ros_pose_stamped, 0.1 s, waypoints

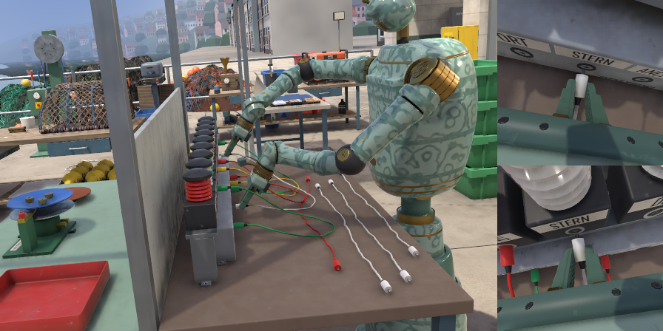R 636 -335 163, 58 1 -82, 0 -100 0, 16. L 598 -11 52, 57 -1 -82, 0 -100 1, 16. Base. Camera 625 1549 593, -4 -97 -25, -100 6 -7
right_pose: {position: {x: 0.6361, y: -0.3347, z: 0.1626}, orientation: {x: -0.953, y: -0.002, z: -0.302, w: 0.002}}
right_gripper: {position: 0.0163}
left_pose: {position: {x: 0.5983, y: -0.0111, z: 0.0523}, orientation: {x: 0.954, y: 0.000, z: 0.299, w: 0.006}}
left_gripper: {position: 0.0158}
base: {forward: 0.0000, left: 0.0000, turn_left: 0.000}

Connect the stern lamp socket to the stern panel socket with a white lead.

right_pose: {position: {x: 0.6549, y: -0.3335, z: 0.1625}, orientation: {x: -0.953, y: 0.004, z: -0.304, w: 0.002}}
right_gripper: {position: 0.0000}
left_pose: {position: {x: 0.6161, y: -0.0137, z: 0.0528}, orientation: {x: 0.955, y: 0.006, z: 0.298, w: 0.007}}
left_gripper: {position: 0.0003}
base: {forward: 0.0000, left: 0.0003, turn_left: 0.000}
